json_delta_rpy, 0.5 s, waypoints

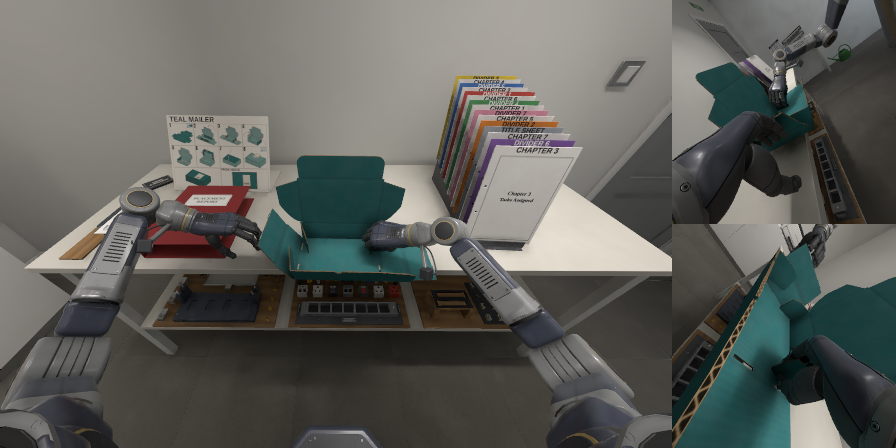R 589 -117 816, 46 15 -88, 14 96 23, 0, tips 17 46 120, 20 59 124, 4 58 124, -13 57 121, -27 59 109. L 516 246 886, 5 -37 -93, -12 92 -37, 63, tips 14 -8 124, 21 -85 125, 4 -88 125, -12 -86 121, -28 -88 109. Base. Head 0 41. Camera 113 1 1330, 75 0 -66, 0 -100 0

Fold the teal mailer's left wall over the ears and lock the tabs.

{"right": {"position": {"x": 0.4, "y": -0.2, "z": -18.3}, "rotation": {"roll": -1.2, "pitch": 0.9, "yaw": 0.0}, "thumb": {"thumb_x": -0.1, "thumb_y": 3.9, "thumb_z": -1.2}, "index": {"index_x": 0.9, "index_y": -5.8, "index_z": -1.2}, "middle": {"middle_x": 0.1, "middle_y": -1.8, "middle_z": -0.8}, "ring": {"ring_x": 0.7, "ring_y": -2.3, "ring_z": -0.8}, "little": {"little_x": 0.2, "little_y": -1.6, "little_z": -0.9}}, "left": {"position": {"x": -15.4, "y": -83.5, "z": 20.8}, "rotation": {"roll": -1.5, "pitch": 0.3, "yaw": 21.7}, "grip": 0.61, "thumb": {"thumb_x": 0.5, "thumb_y": -2.2, "thumb_z": 0.1}, "index": {"index_x": 0.0, "index_y": 0.7, "index_z": 0.0}, "middle": {"middle_x": -0.2, "middle_y": 1.2, "middle_z": 0.1}, "ring": {"ring_x": 0.0, "ring_y": 0.7, "ring_z": 0.0}, "little": {"little_x": 0.4, "little_y": 1.3, "little_z": 0.3}}, "base": {"forward": 0.0, "left": 0.1, "turn_left": 0.1}}
